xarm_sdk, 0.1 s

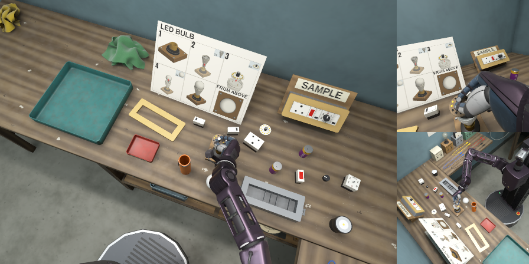R 629 -44 151, 33 68 -65, 90 -43 0, 2, tips 13 28 104, 14 48 105, 5 37 53, -8 34 48, -18 34 44. Base. Camera 302 -150 980, 34 20 -92, 53 -85 1
arm.set_servo_cartesian([629.2, -44.3, 151.2, 179.8, -49.3, 64.5])
arm.set_gripper_position(20)
arm.move_thumb(12.7, 28.0, 104.1)
arm.move_index(13.8, 48.0, 105.2)
arm.move_middle(5.5, 37.0, 53.4)
arm.move_ring(-8.3, 34.3, 48.0)
arm.move_little(-18.2, 34.0, 43.7)
base.move(0.0, 0.0, 0.0)

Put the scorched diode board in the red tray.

arm.set_servo_cartesian([606.6, 0.1, 160.6, 179.5, -49.7, 69.2])
arm.set_gripper_position(0)
arm.move_thumb(13.8, 38.0, 101.2)
arm.move_index(15.4, 37.5, 101.4)
arm.move_middle(5.4, 37.0, 53.3)
arm.move_ring(-8.3, 34.4, 47.7)
arm.move_little(-17.9, 34.0, 43.7)
base.move(-0.1, 0.0, 0.0)
